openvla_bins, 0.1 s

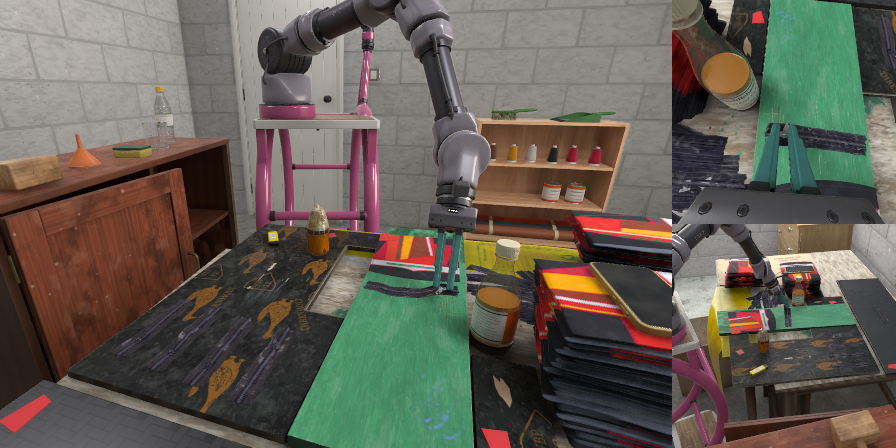R 193 104 636, -18 97 -14, -94 -13 31, 11. Camera 381, 0 -94 -35

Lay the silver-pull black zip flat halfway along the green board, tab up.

129 132 130 128 128 128 27
